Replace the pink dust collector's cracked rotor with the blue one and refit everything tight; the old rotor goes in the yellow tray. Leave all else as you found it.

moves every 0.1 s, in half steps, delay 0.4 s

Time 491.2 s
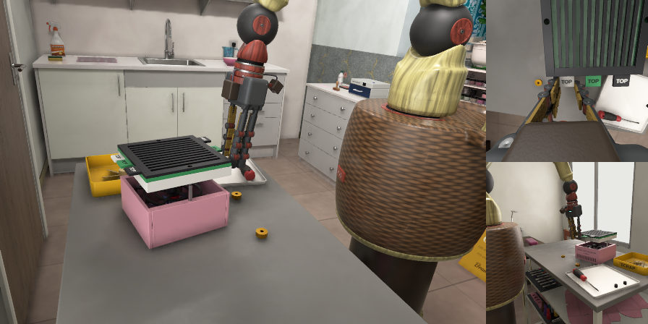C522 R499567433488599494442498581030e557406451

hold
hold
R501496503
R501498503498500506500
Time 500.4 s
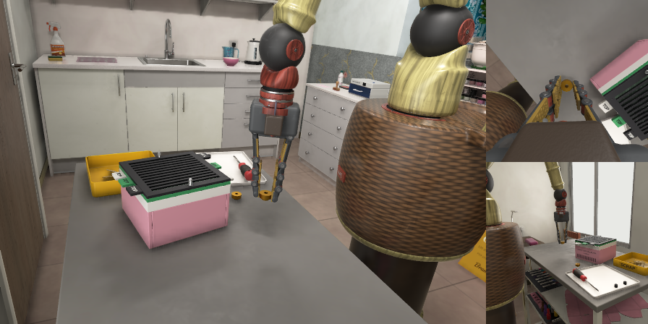C522 R518572414499600500400499500025e559409437

R403478495502400501500
R398490495502404501500
R402494496499412502500
R423496498499432502500
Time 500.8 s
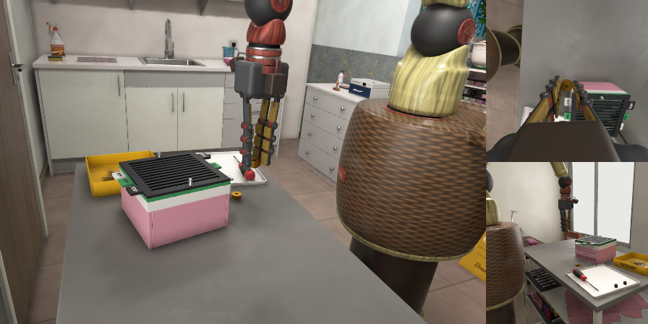C522 R508556413500600500428500430025e564402442

R448496500499452502500
R476496501499474502500
hold
hold
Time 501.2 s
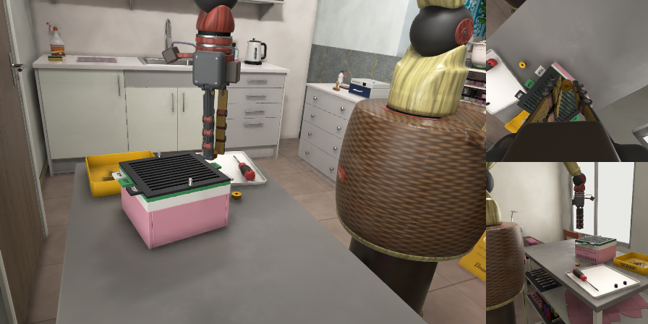C522 R486554411501600501491501400025e553409440

hold
R502496501499500502500
R502504501
R504514502
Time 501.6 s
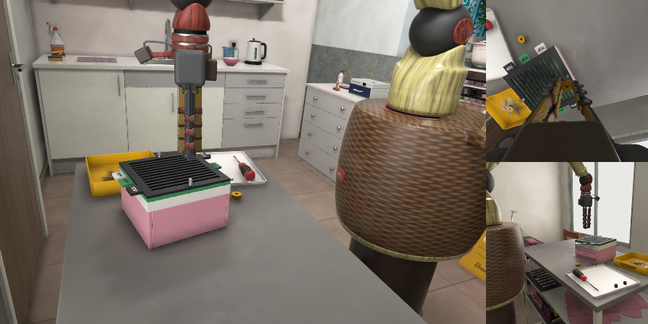C522 R479554410501600501514500401025e549412440

R504526502
R504532500
R504534500
R506530502
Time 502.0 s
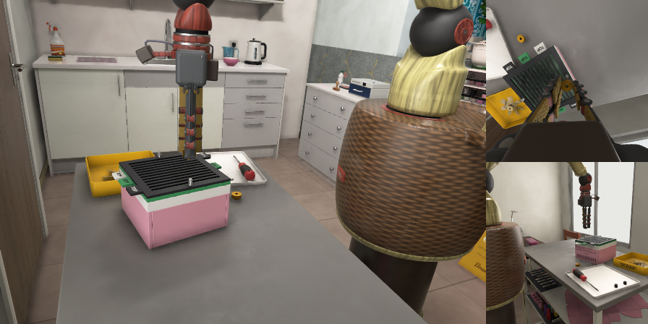C522 R479554410500600500514500401025e549412440

R503518503
hold
hold
R504496502
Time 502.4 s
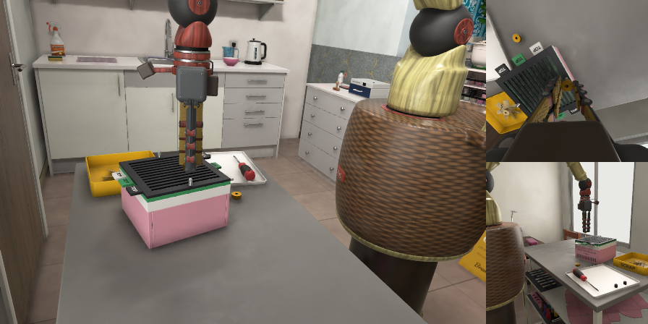C522 R479561410500600500514500401025e546415438

hold
hold
hold
R501500503
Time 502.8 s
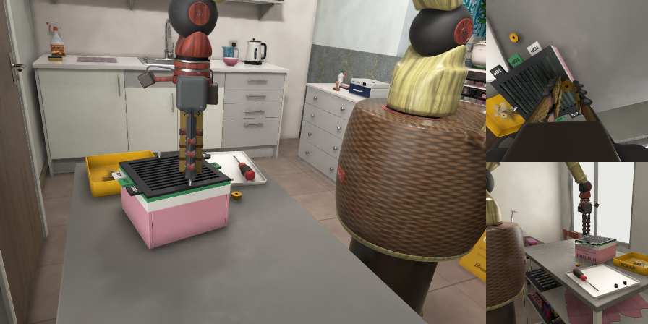C522 R479564410500600500514500401025e545417438

R501504503
R503506503
R503504503
R502504501
R502504501
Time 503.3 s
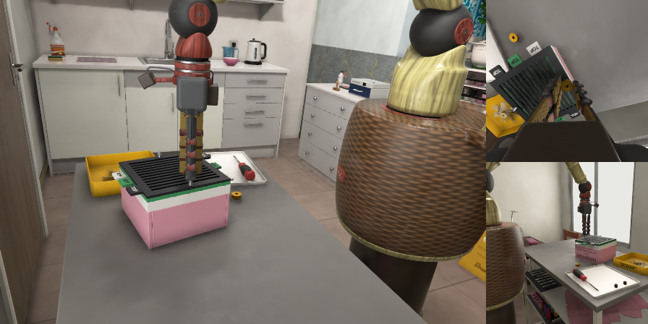C522 R479565410500600500514500401025e545417438

R502504501
R501504503
R501496503
hold
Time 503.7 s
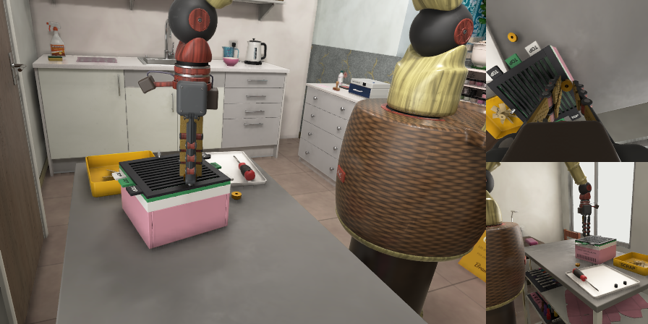C522 R479567410500600500514500401025e544418437

hold
hold
hold
hold
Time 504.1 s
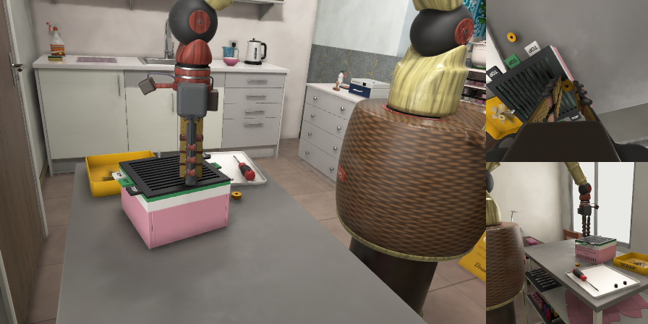C522 R479567410500600500514500401025e544419437

R502496501500550500500
R502496501500600500500
R502496501500618500500
R503496503500618500500
R503496503500620500500
R503496503500620500500
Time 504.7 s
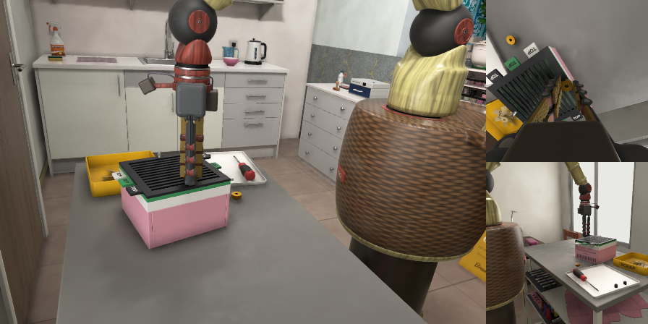C522 R479567410500600500500500400025e544419437

R504496502500620500500
R504496502500620500500
R504496502500618500500
R506496502500618500500
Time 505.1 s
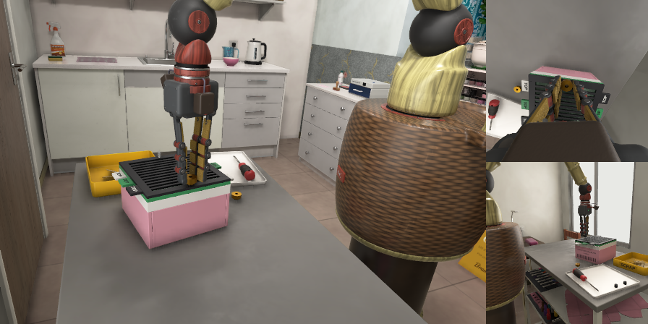C522 R479567410500600500422500437025e544419437

R506496502498620499500
R506496502498620499500
R506496500499620497500
R504496500499620497500
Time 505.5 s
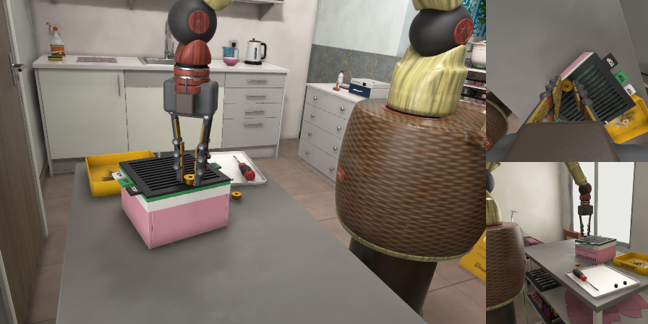C522 R479567410500600501402500522025e544419437

R504496500500618500500
R504496500500618500500
R504496500498620499500
R504496500498620499500
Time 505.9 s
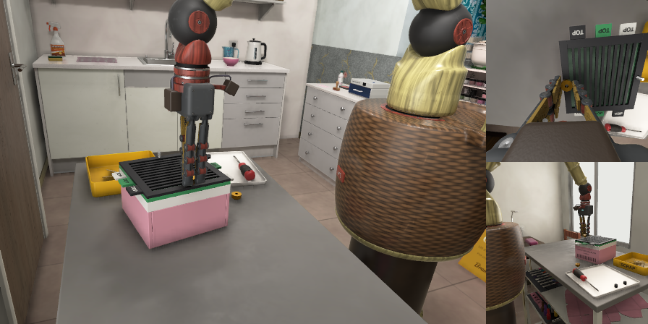C522 R479567410500600500456500590025e544419438

R503496499498620499500
R503496499498620499500
R503496499498618499500
R503496499498618499500
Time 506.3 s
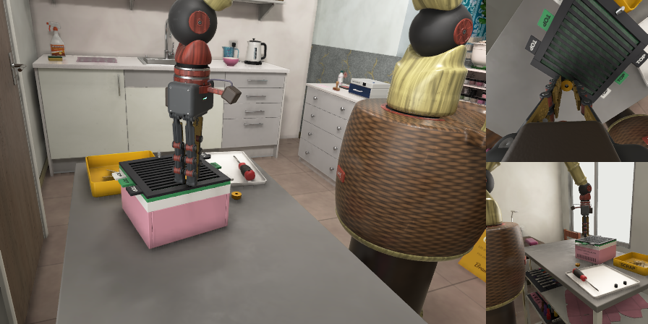C522 R479567410500600501543500590025e544419437

R503496499498620499500
R503498499500620500509
R503498499500620500500
R502498501500610500500
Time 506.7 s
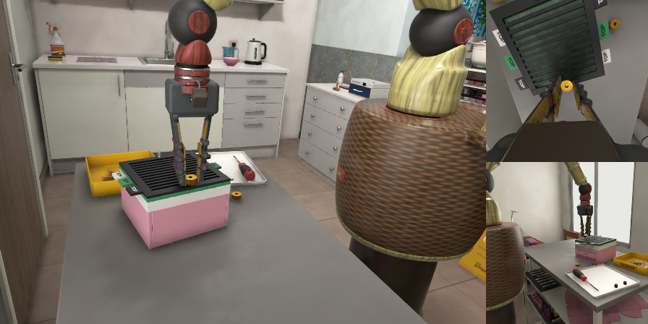C522 R479567410500600500597500523025e544419437

R502496501498570499500
hold
hold
hold
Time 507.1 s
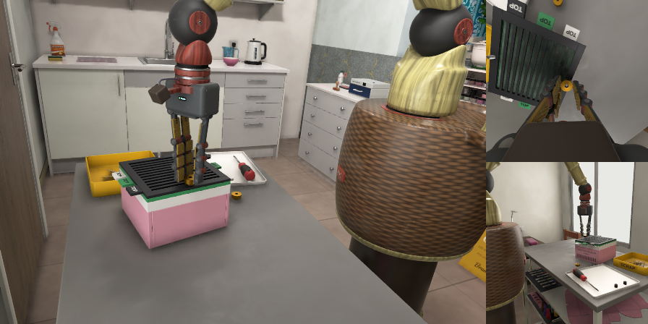C522 R479567410500600500579500438025e544419437

hold
hold
R502498501499454502500
R502498501499406502500
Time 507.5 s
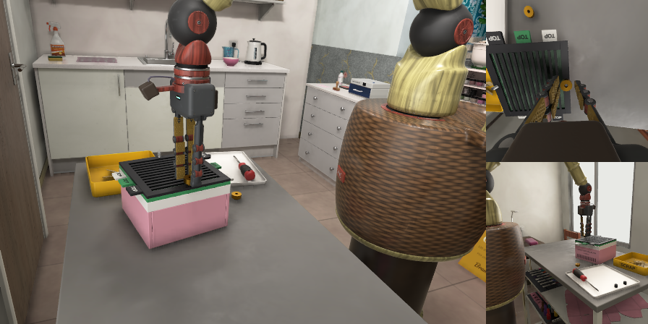C522 R479567410500600500556500417034e544419438

R501496503500390500500
R501494503500388500500
R503496503499388502500
R504496502499388502500
R504496502500388500500
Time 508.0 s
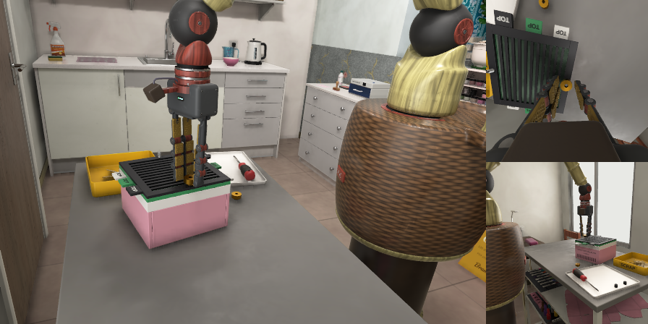C522 R479568410500600500581500441034e544419438

R501496503500388500500
R503498503500388500500
R503498503500388500500
R504496502500388500500
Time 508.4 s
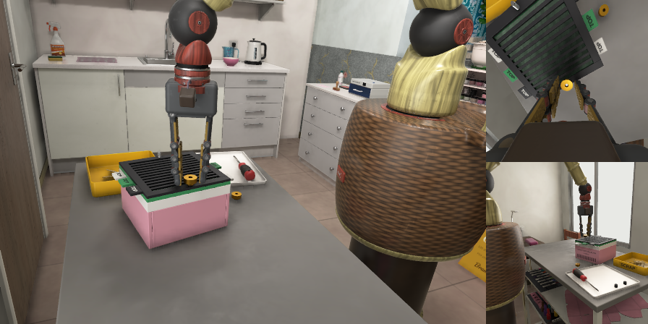C522 R479567410500600500598500520034e544419438

R502496501499388502500
R501496503499388502500
R503498503500388500500
R503498503500388500500
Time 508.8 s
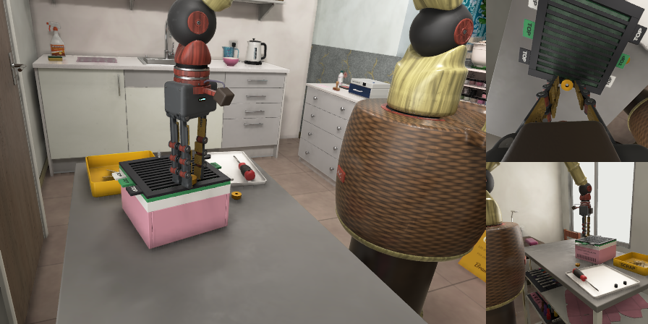C522 R479567410501600500550500587034e544420438

R502496501500388500500
R502496501500388500500
R502496501499386502500
R503496503499388502500
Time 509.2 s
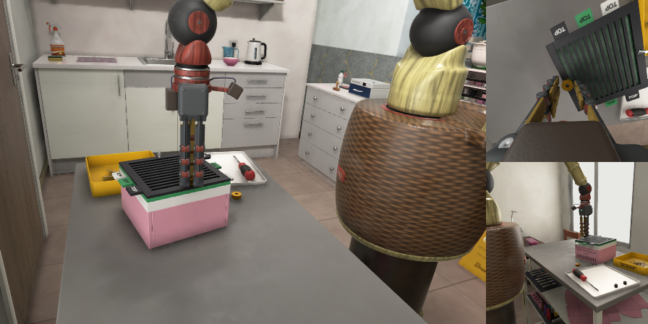C522 R479567410500600500468500595034e544420438

R501494503500388500500
R501496503500388500500
R502498501500388500500
R504498502499388502500
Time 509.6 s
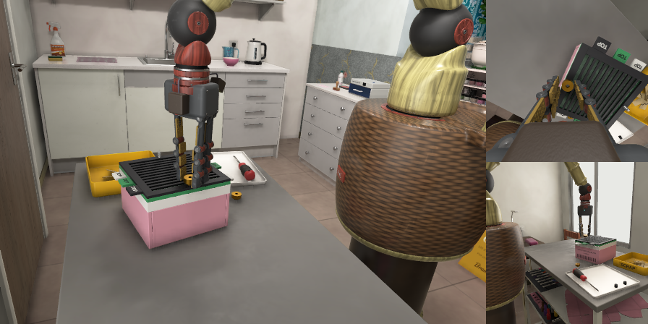C522 R479568410500600500408500539034e544420438

R504496502499388502500
R503496503500388500500
R501496503500388500489
R501496503500388500500
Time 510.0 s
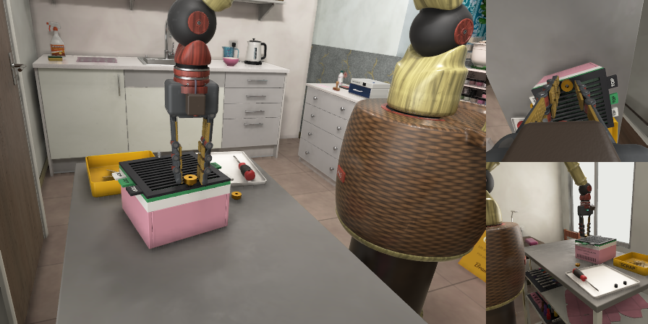C522 R479567410500600501410501457034e544420438

R501496503499396502500
R504496502499434502500
R504496502500484500500
R504496502500544500500
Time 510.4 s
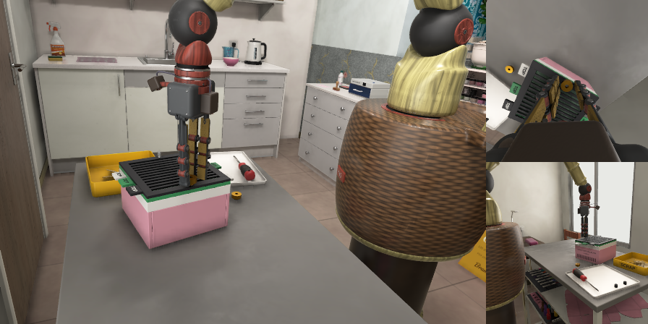C522 R479567410500600500472500404034e545420438

R502498501498590499500
R502498501498610499500
R502498501500612500500
R502498501500612500500
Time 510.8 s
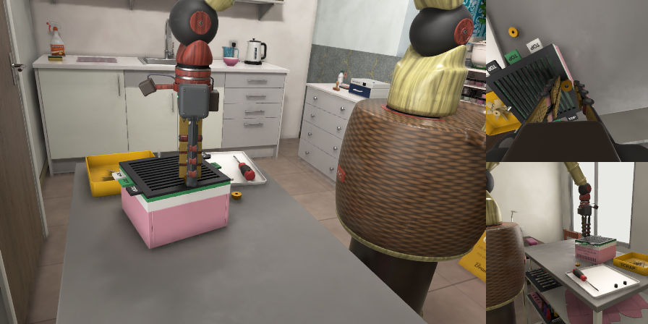C522 R479567410500600500520500402026e545420438

R502498501500612500500
R502498501498612499500
R502498501498612499500
R504498502500614500500
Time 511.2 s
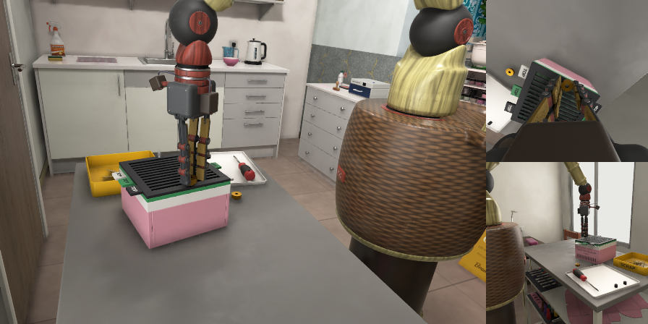C522 R479567410500600500449500414025e545420438

R504498502500614500500
R504498502498612499500
R504498502498612499500
R504498502498612499500
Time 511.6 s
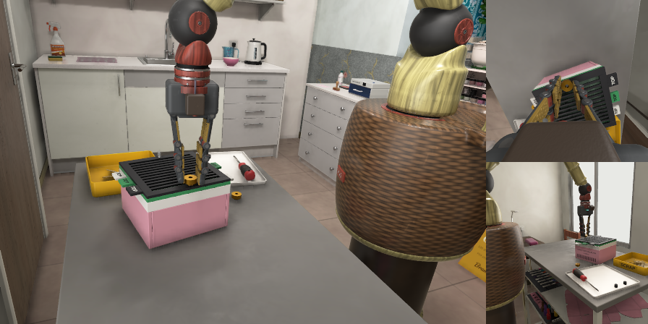C522 R479567410500600500402500481025e545420438

R504498502498612499500
R504498502498612499500
R504498502498612499500
R504498500498614499500
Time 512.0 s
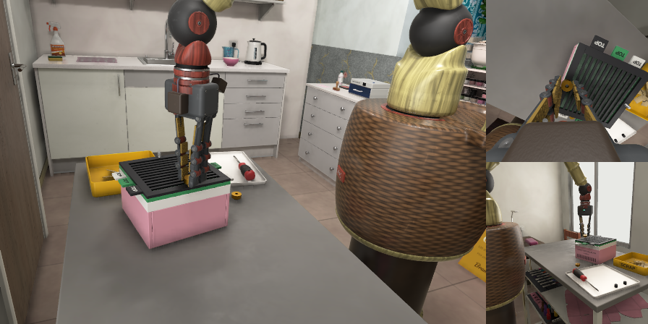C522 R479568410500600500421500561025e545420438

R504498500498614499500
R504498500498612499500
R504498500498612499500
R504498500498612499500
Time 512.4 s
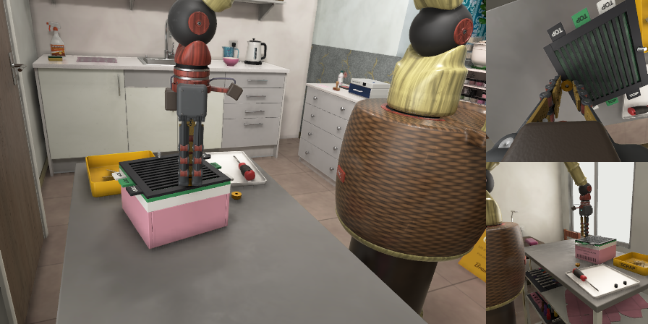C522 R479568410500600500493500600025e545420438

R504498500498612499500
R504498500498612499500
R504498500498612499500
R503498499498614499500
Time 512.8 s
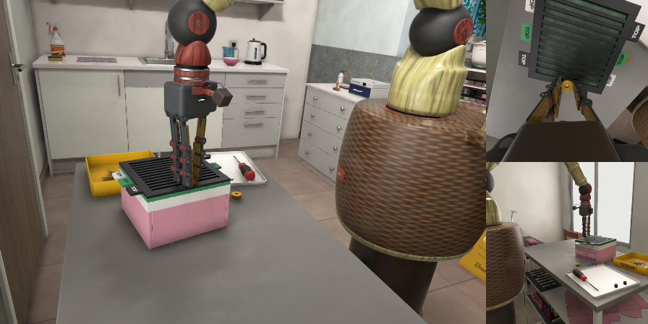C522 R479568410500600500570500571025e545420438

R503498499498614499509
R503498499498612499500
R503498499500604500500
R503498499500566500500
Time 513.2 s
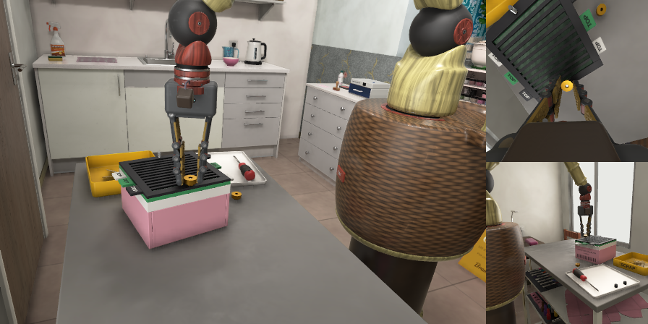C522 R479568410500600500600500495025e545420438

hold
R502494505
hold
hold
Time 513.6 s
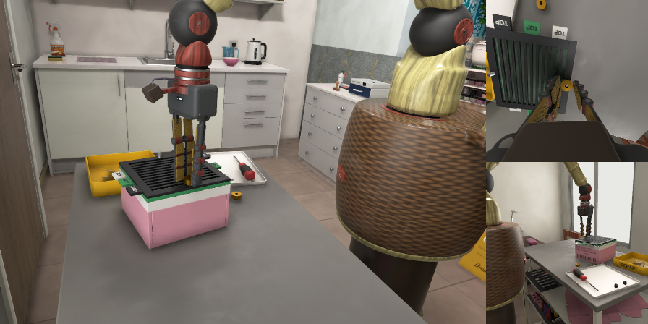C522 R479568410500600500564500423030e545420437

hold
hold
R502496501500454500500
R502496501500408500500
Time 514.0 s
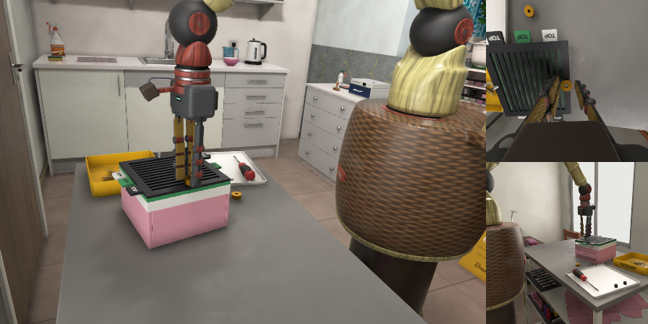C522 R479568410500600500556500417034e545420438

R503496503500390500500
R503496503498388499500
R503496503498386499500
R501496503499386502500
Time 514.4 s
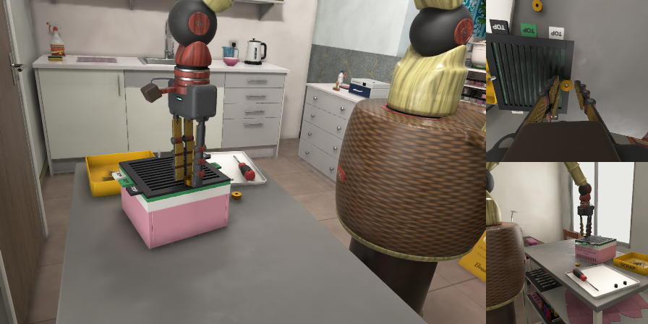C522 R479568410500600500574500432034e545420438

R502496501499388502500
R504496502500388500500
R503498503500388500500
R501498503500388500500
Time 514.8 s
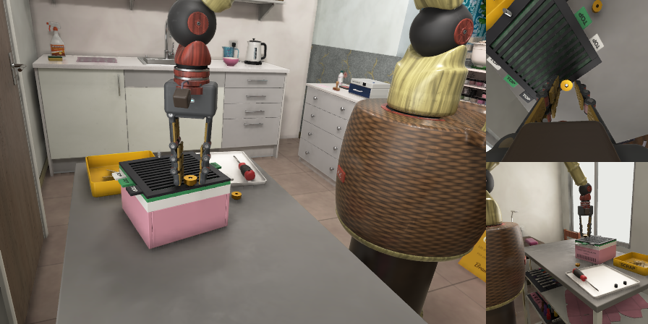C522 R479568410500600500599500510034e545420438

R501496503500388500500
R502496501499388502500
R504496502499388502500
R503496503500388500500
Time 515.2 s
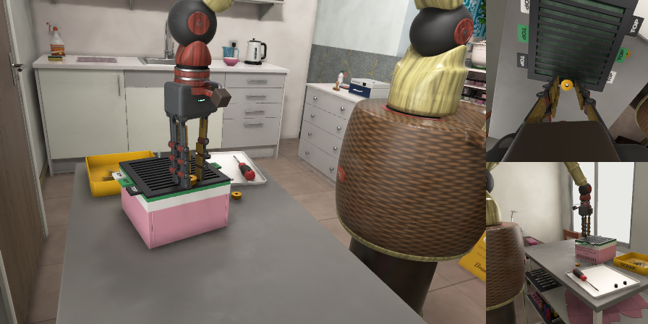C522 R479568410500600500558500581034e545420438

R501496503500388500500
R501498503500388500500
R502498501500388500500
R504496502500388500500
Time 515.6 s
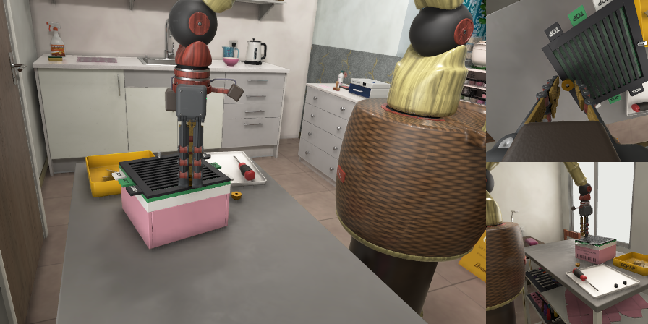C522 R479568410500600500478500598034e545420438

R504496502499388502500
R503496503499388502500
R501496503500388500500
R501496503500388500500
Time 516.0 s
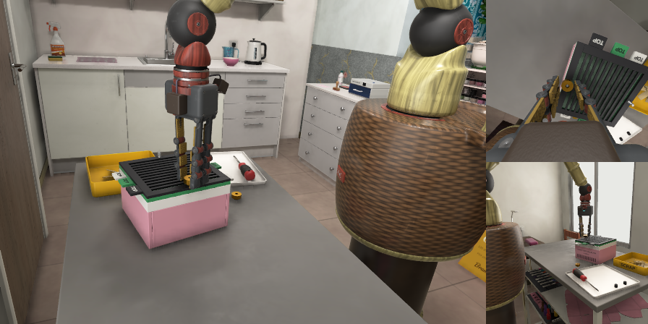C522 R479568410501600500412500548034e545421438

R502496501500388500500
R502496501499388502500
R502496501499388502500
R503496503500388500489
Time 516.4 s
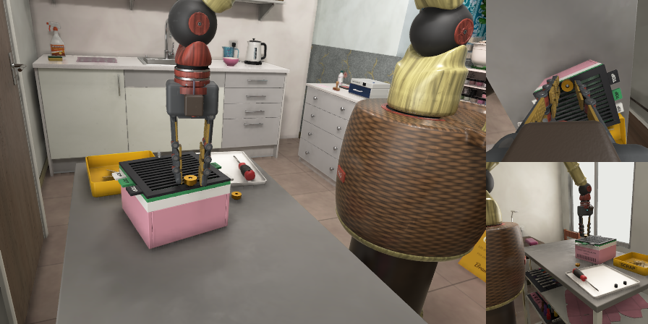C522 R479568410500600501406500467034e545421438

R503496503500388500500
R503498503500396500500
R504498502500434500500
R502496501500484500500
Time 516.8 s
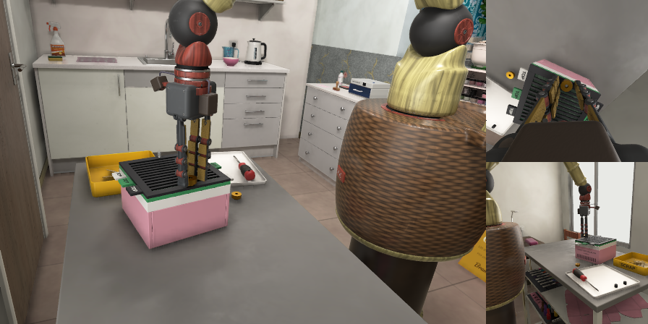C522 R479568410500600500462500407034e545421438

R502496501500544500500
R502496501500590500500
R504496502499610502500
R504496502499614502500
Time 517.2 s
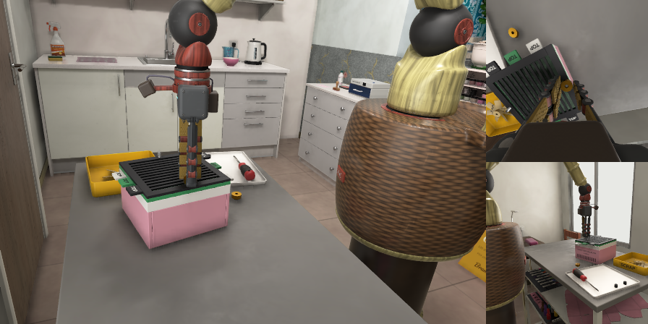C522 R479568410500600501522501402026e545421438

R502496501498612499500
R502496501498612499500
R504496502500614500500
R504496502500614500500
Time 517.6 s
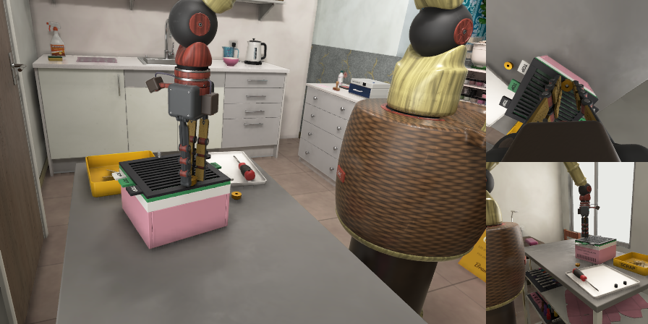C522 R479568410499600501458500409025e545421438

R504496502498612499500
R504496502498612499500
R504496502498612499500
R504496502500612500500
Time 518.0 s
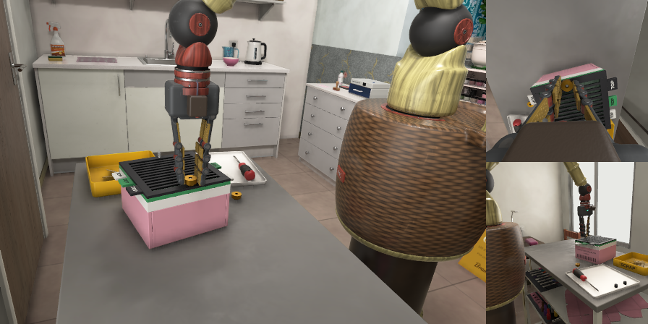C522 R479568410500600501404500471025e545421438

R504496502500612500500
R504496502498612499500
R504496502498612499500
R504496502498612499500
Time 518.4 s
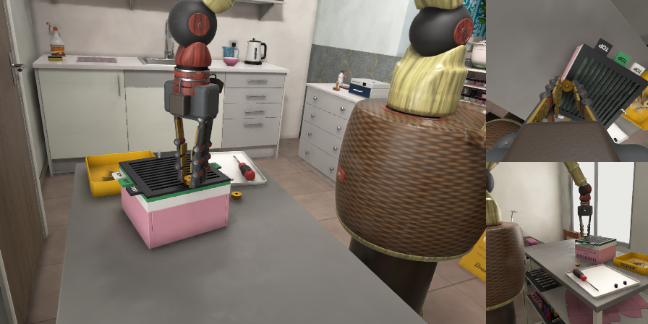C522 R479568410500600500415500553025e545421438

R504496502498612499500
R504496502498614499500
R504496500500614500500
R504496500500612500500
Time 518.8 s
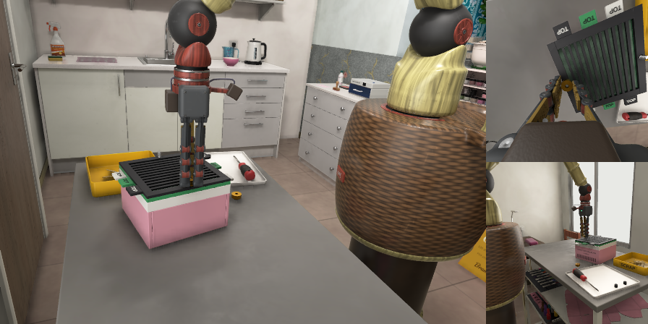C522 R479568410500600500483500598025e545421438

R504496500498612499500
R504496502498612499500
R504496502498612499500
R504496500498612499500
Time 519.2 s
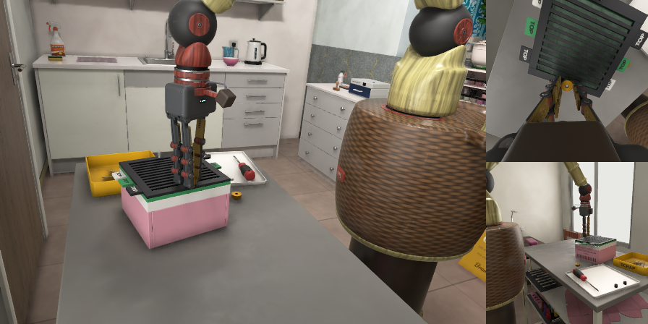C522 R479568410500600501562500578025e545421438

R504496500498612499500
R504496500500612500509
R503496499500612500500
R503496499498606499500
